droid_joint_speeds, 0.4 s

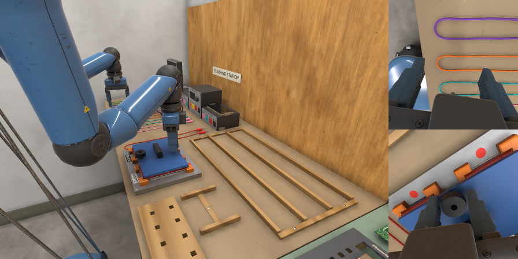R joints -10 1 106 0 -107 62, 431 -152 50, 0 0 -100, -78 -62 0, 40. L joints 12 24 79 0 -103 38, 570 317 77, 0 0 -100, 76 -65 0, 76. Torso joints 688. Base. Camera -53 -600 405, 73 54 -42, 59 -81 -2

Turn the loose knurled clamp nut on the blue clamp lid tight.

[0.00, 0.00, 0.00, 0.00, 0.01, -2.25, 0.58, 0.00, 0.00, 0.00, 0.00, 0.00, 0.00, 0.19, 0.000, 0.000, 0.000, 0.000]
